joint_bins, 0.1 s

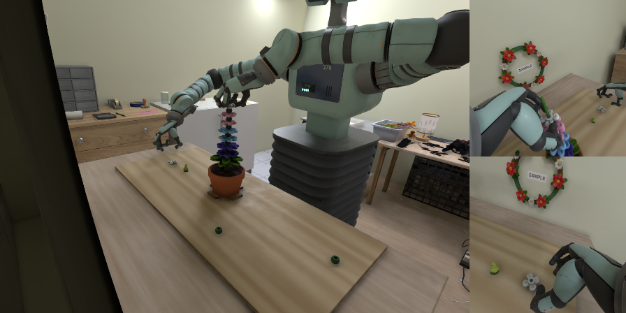R joints 45 67 -53 95 -123 36 -137, 554 -250 873, 2 50 -87, 100 -4 0, 27, tips 13 12 91, 13 66 91, 5 37 62. L joints 95 61 -78 113 83 -54 102, 507 30 1076, -7 -50 -86, -99 14 0, 15, tips 14 -20 91, 14 -56 92, 5 -38 53. Torso joints 260. Camera 901 557 1207, -58 -72 -37, -79 61 5

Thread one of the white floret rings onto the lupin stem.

128 128 128 128 128 128 128 85 128 128 128 128 128 128 128 128 128 128 128 128 128 128 128 128 36 129 129 128 128 124 129 128 128 128 128
